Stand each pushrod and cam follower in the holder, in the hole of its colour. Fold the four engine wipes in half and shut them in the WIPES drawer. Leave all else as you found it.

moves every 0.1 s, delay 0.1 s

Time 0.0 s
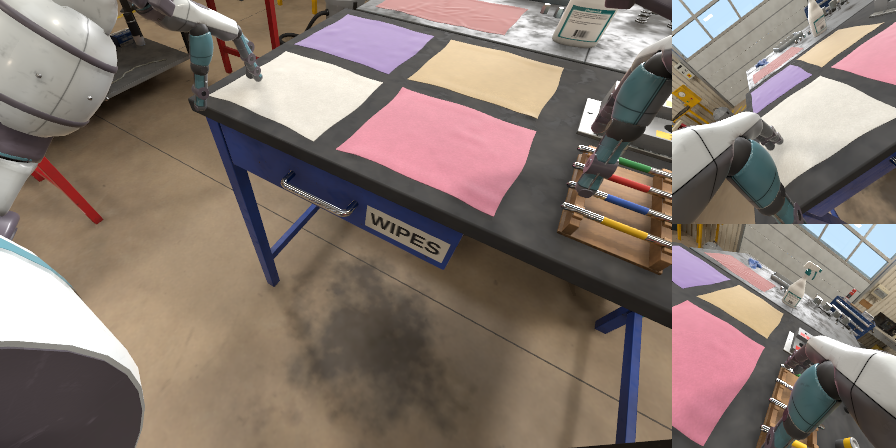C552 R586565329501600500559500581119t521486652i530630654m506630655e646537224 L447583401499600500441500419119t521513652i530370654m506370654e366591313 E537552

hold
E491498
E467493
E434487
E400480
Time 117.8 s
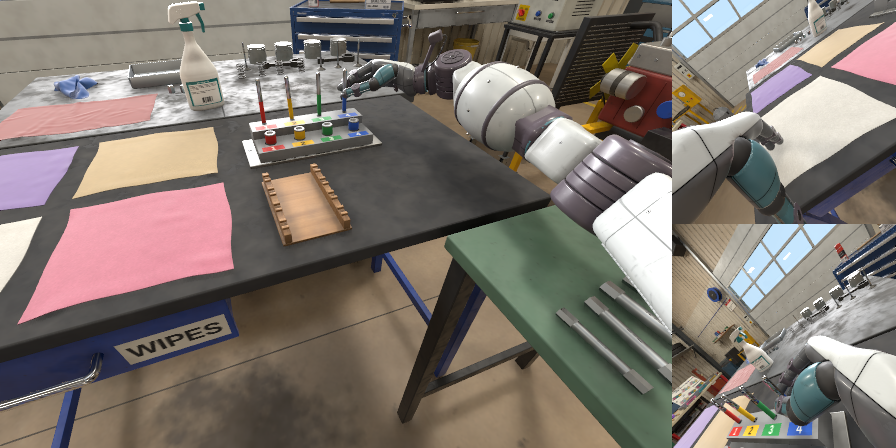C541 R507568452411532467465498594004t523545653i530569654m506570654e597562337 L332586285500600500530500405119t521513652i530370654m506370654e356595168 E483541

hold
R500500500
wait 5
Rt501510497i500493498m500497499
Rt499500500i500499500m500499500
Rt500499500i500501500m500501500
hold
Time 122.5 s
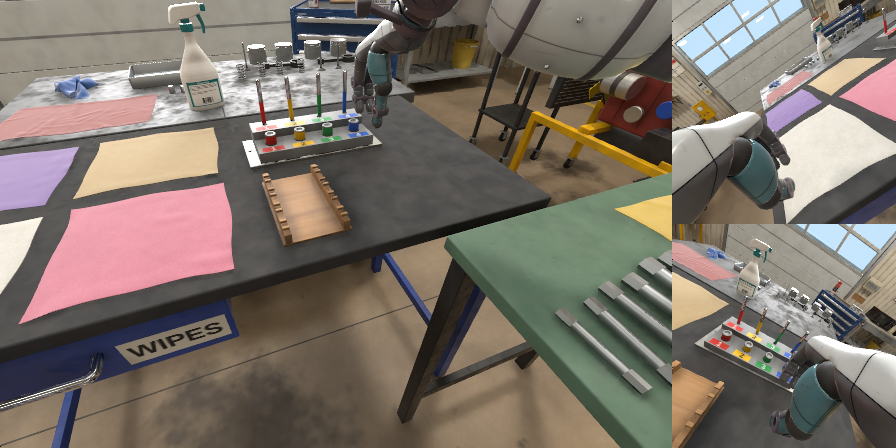C541 R518561402498600500471500596050t521523653i530593655m506594655e628527323 L335565286496599513530514406022t522462652i529421653m506418654e353591171 E483541

Lm500499500
hold
hold
B499501500
B495504500
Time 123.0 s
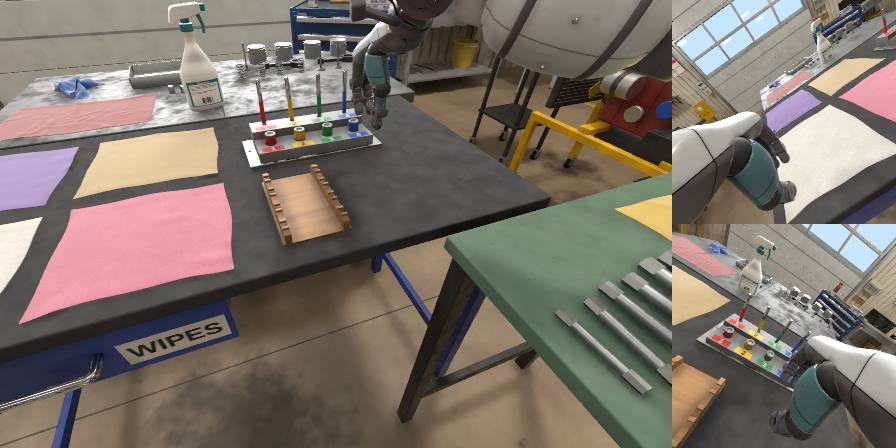C541 R518561401500600500470500595050t521523653i530593655m506594655e627526323 L335565286496599513530513406032t521468653i529416654m506416654e352591170 E483541

B490508501
R499498498 B484512502
B478517502
B473521502
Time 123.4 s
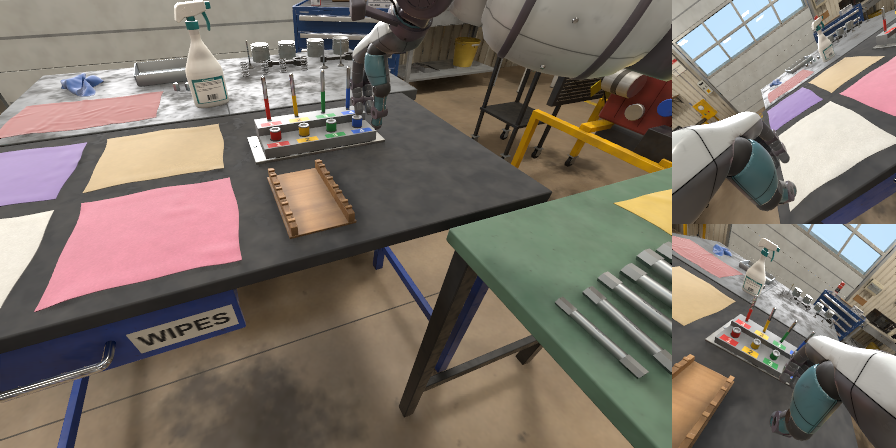C542 R518562401500600500470500595050t521523653i530593655m506594655e628526324 L335565286496599513530513406032t521468653i529416654m506415654e353590172 E483541

B469524502
B465527503
B462530504
B459532504
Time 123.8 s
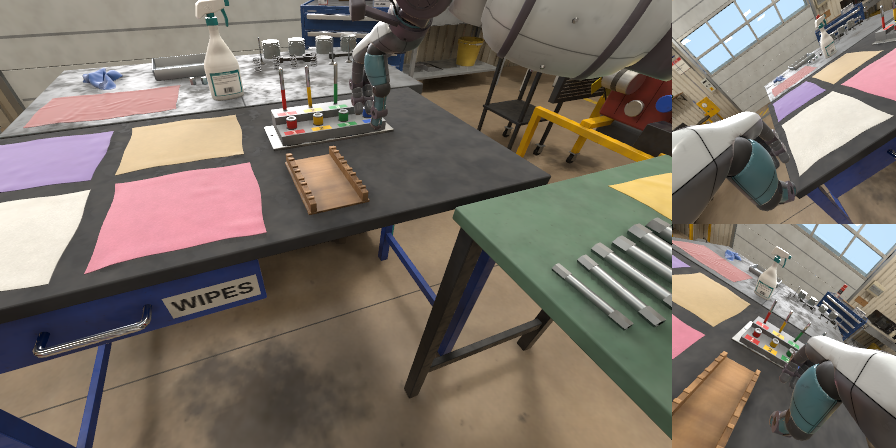C542 R518562401500600500470500595050t521523653i530593655m506594655e628526325 L335565286496599513530513406032t521468653i529416654m506415654e353591173 E483541

B456534504
B454536504
B452537504
B452537504
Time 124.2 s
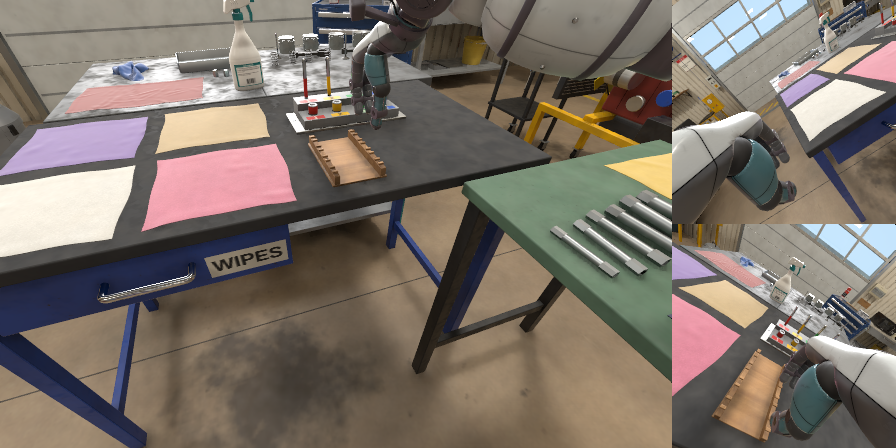C541 R518561401500600500470500595050t521523653i530593655m506594655e629526326 L335565286496599513530513406032t521468653i529416654m506415654e353591174 E483541

B452537504
B452537504
B453536504
B456535504
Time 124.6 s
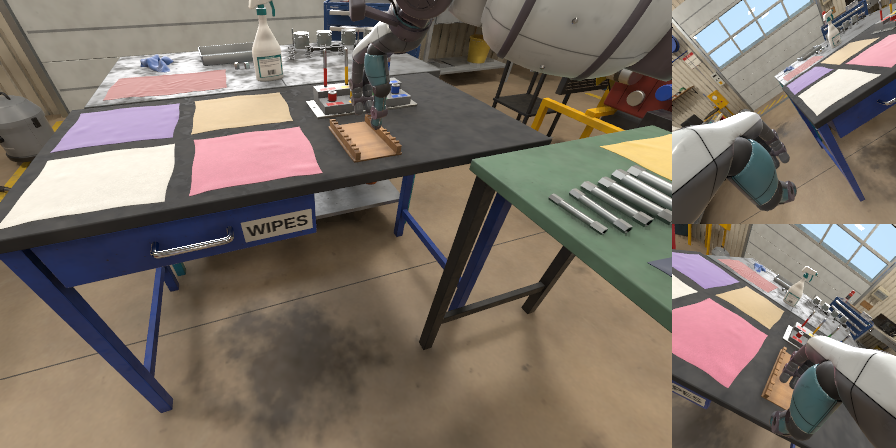C541 R518561401500600500470500595050t521523653i530593655m506594655e628526323 L335565286496599513530514406032t521468653i529416654m506415654e353591171 E483541

B458533503
B461530503
B465527503
B469524503
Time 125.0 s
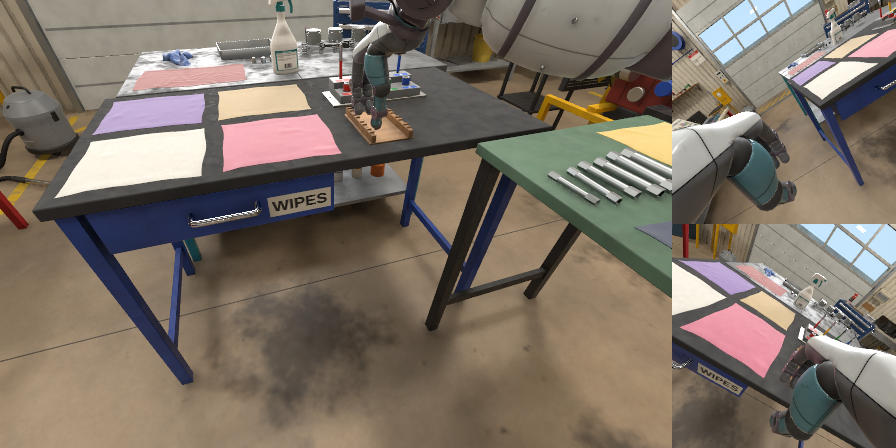C541 R518561402500600500470500595050t521523653i530593655m506594655e628526324 L335565286496599513530514406032t521468653i529416654m506415654e353591171 E483541

B473521502
B478517502
B483513502
B488509501
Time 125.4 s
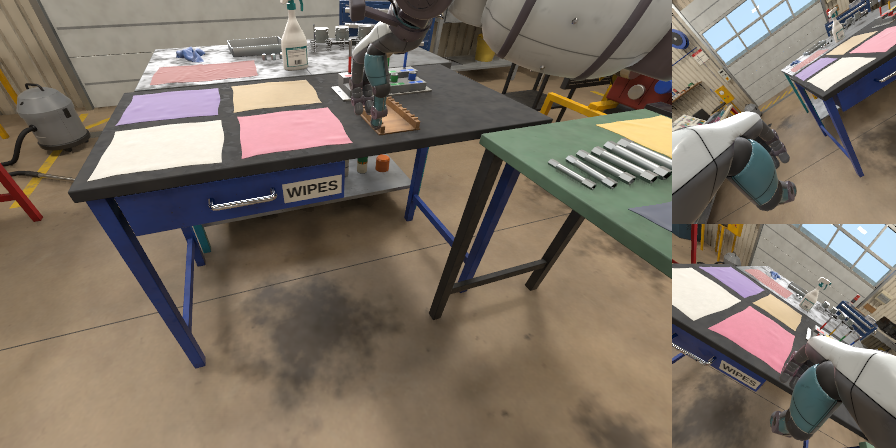C541 R518561402500600500470500595050t521523653i530593655m506594655e628526325 L335565286496599513530514406032t521468653i529416654m506415654e353591172 E483541

B494505500
hold
hold
hold
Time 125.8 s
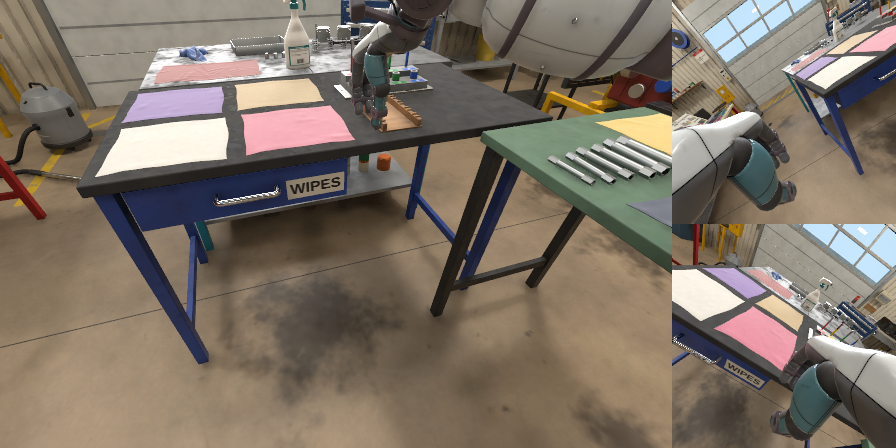C541 R518561401500600500470500595050t521523653i530593655m506594655e628526323 L335565286496599513530514406032t521468653i529416654m506415654e353591171 E483541

hold
hold
hold
hold
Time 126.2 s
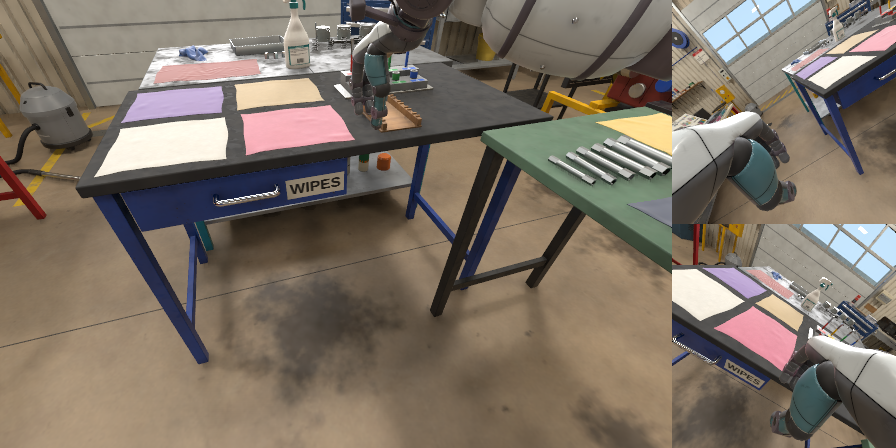C541 R518561401500600500470500595050t521523653i530593655m506594655e628526323 L335565286496599513530514406032t521468653i529416654m506415654e352591171 E483541

hold
E508500
E530498
E555496
E567495
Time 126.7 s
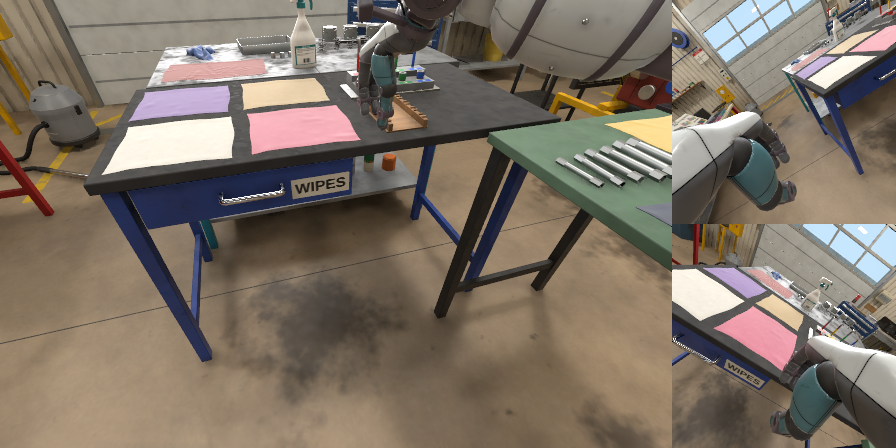C541 R524561401500600500474500596050t521523653i530593655m506594655e631526319 L337565292497599513526514405032t521468653i529416654m506415654e350591176 E485541

E557496
hold
hold
hold
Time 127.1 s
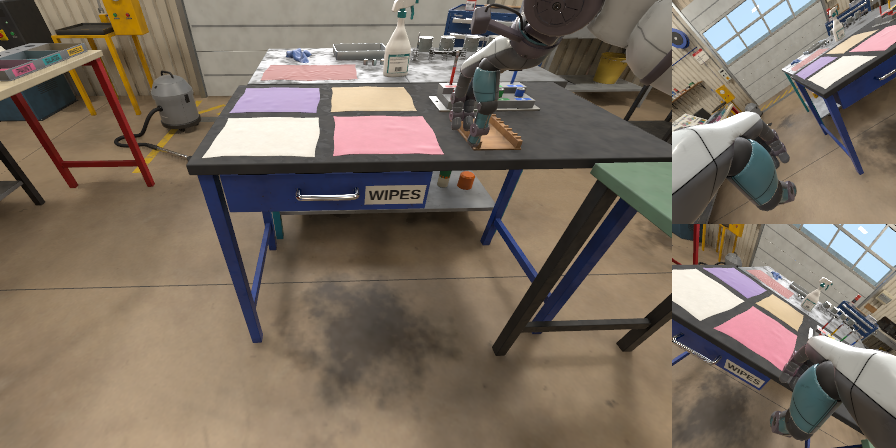C540 R565562390500600500498500600050t521523653i530593655m506594655e649527284 L358565330500599514502514401032t521468653i529416654m506415654e342591215 E499540

hold
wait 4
L501501501
L501503503500499500500
L502506506499498499500e502503504
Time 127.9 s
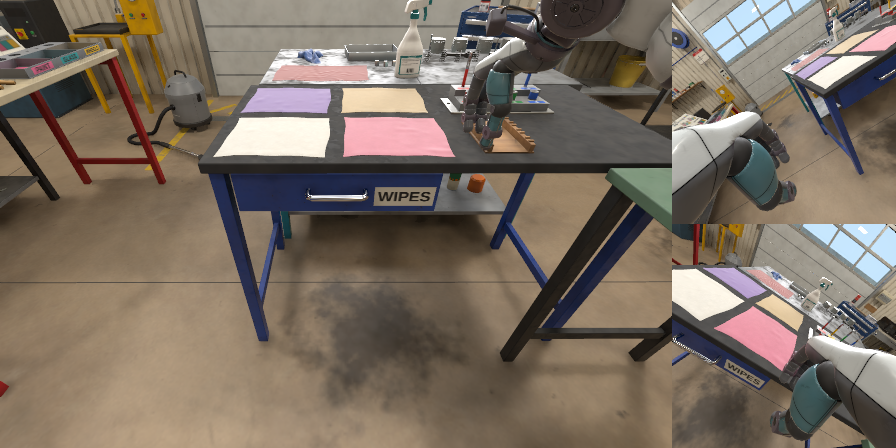C540 R568562389500600500500500600050t521523653i530593655m506594655e650527282 L360566333500599514501514401032t521468653i529416654m506415654e342591217 E500540

L504509508499498499500e503505506
L506511510499497499500e503506507
L507513512499496499500e503506507
L508515515499496499500e504506509
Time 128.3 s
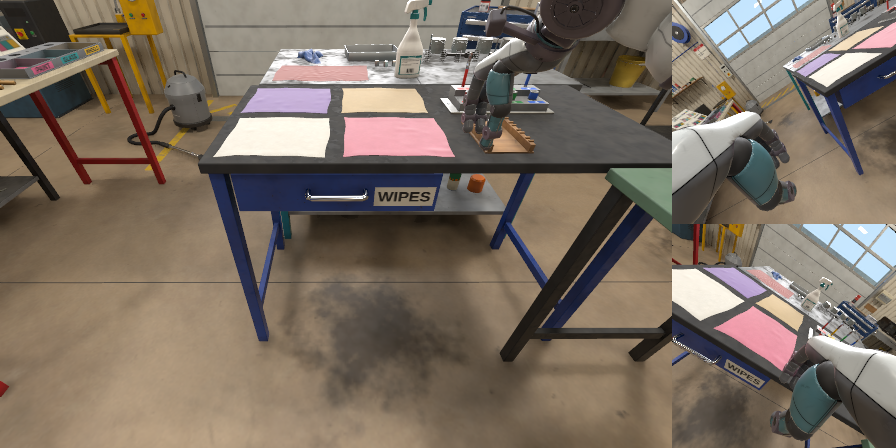C540 R568562389500600500500500600050t521523653i530593655m506594655e650527282 L361569336501599512504512401032t521468653i529416654m506415654e343593220 E500540

L510517517499496499500e506508511
L512519518499495498500e506508512
L515520520500495498500e508511514
L517521522500495499500e509512516
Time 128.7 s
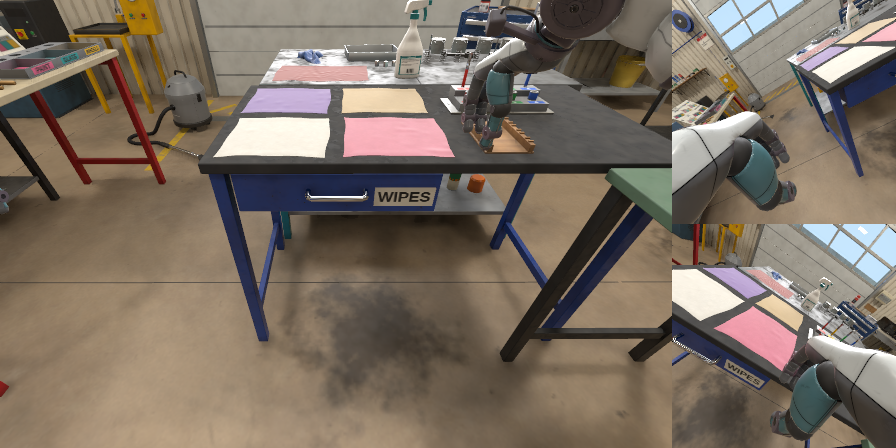C540 R568562389500600500500500600050t521523653i530593655m506594655e650527282 L366577343503599510511510401032t521468653i529416654m506415654e345595225 E500540

L520522524500494499500
L523523525500494500500
L526523526500494500500
L528522526501495500500
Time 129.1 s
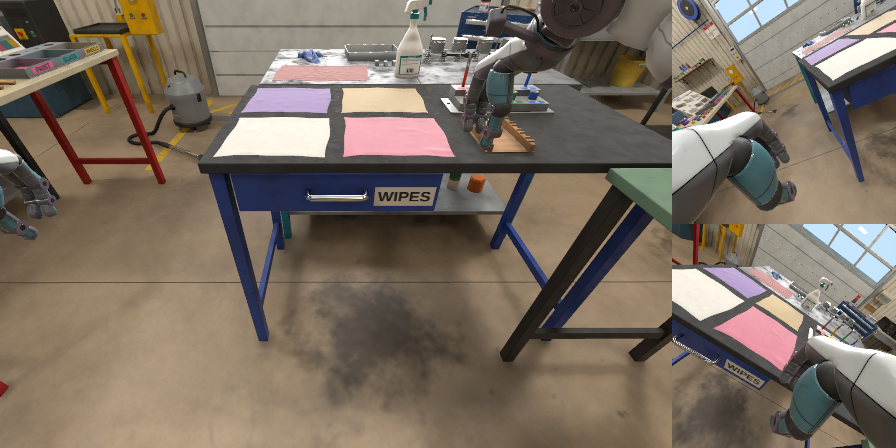C540 R568562389500600500500500600050t521523653i530593655m506594655e650527282 L375588355503600509521508403032t521468653i529416654m506415654e350600235 E500540

L532522527502495500500e512508522
L535522528502495501500e511506523
L537520528503495502500e513505525
L540518527504496502500e514505525
